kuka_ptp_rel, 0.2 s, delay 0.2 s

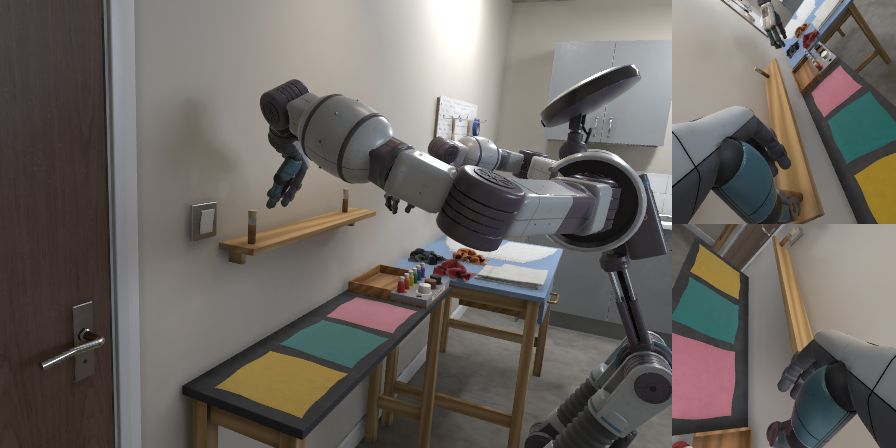R joints 119 66 -88 124 78 -57 0, 651 -198 1156, 29 -15 -94, 53 85 4, 42, tips 21 26 153, 30 89 155, 6 89 154. L joints 117 75 -74 86 118 -79 -74, 706 518 1256, 36 6 -93, -17 99 0, 38, tips 21 -28 154, 30 -87 155, 6 -87 155. Torso joints 486. Base. Camera 51 1520 1437, 44 -88 -19, -89 -46 6

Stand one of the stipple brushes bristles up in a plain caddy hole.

R: PTP_REL {A1 0.77, A2 -2.58, A3 2.12, A4 -3.08, A5 6.82, A6 -1.33, A7 -9.03}
R: GRIP(42.3)
L: PTP_REL {A1 -0.05, A2 -0.01, A3 -0.03, A4 -0.03, A5 0.01, A6 0.03, A7 -0.04}
L: GRIP(38.3)
